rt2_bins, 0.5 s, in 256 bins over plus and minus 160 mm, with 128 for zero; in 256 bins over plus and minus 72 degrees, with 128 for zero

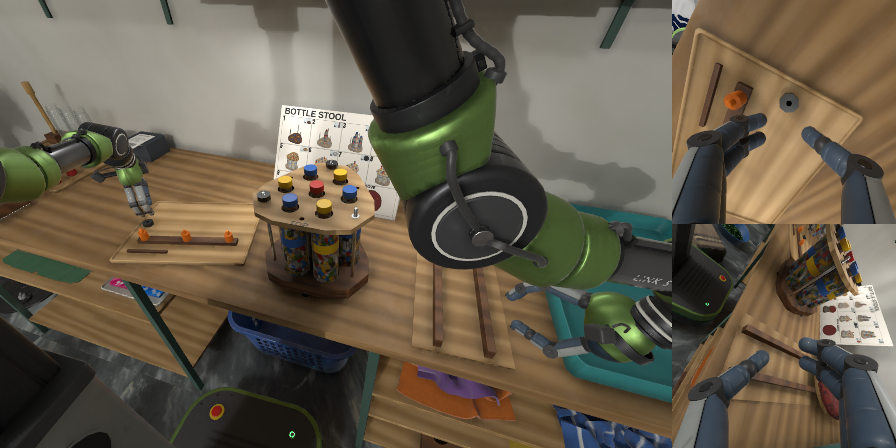R 231 -566 178, 41 74 -54, 63 19 75, 32, tips 0 -25 145, 12 24 147, -12 24 147. L 430 355 77, -2 -3 -100, 83 56 -3, 38, tips 0 28 146, 12 -27 147, -12 -27 147. Base. Camera -124 -343 604, 74 18 -64, 24 -97 0

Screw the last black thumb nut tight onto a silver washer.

0 128 128 128 128 128 128 191 128 128 128 128 128 128 128 128 128 127 132 116 128 128 129 179 128 128 128 128 128 128 128 128 128 128 128 128
